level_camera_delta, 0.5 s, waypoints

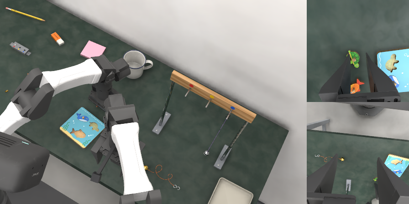R 29 1230 483, 2 100 -1, -87 2 49, 75. L 45 1407 755, 12 99 -8, -66 1 -75, 30. Camera 2251, 11 86 50, 99 -13 0

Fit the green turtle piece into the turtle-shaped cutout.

L494506512499497502500
